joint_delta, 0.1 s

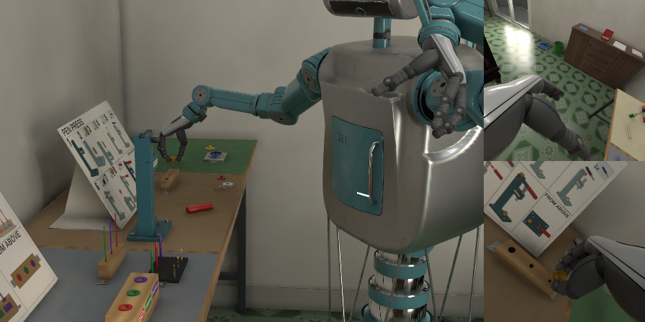R joints -13 58 51 61 67 -60 -24, 301 -777 77, 0 0 -100, 87 -50 0, 17, tips 16 29 124, 24 61 126, 7 61 125. L joints 49 102 10 143 -92 115 -12, 347 427 442, 78 -1 -62, 25 -91 33, 96, tips 15 12 123, 21 -106 124, 4 -106 125. Torso joints 256. Base. Camera 1010 1256 628, -41 -88 -25, -91 42 0

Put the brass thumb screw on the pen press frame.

R459506541562518457506485t502518494i498490497m499491496 L502498498501499502500500 B500500500
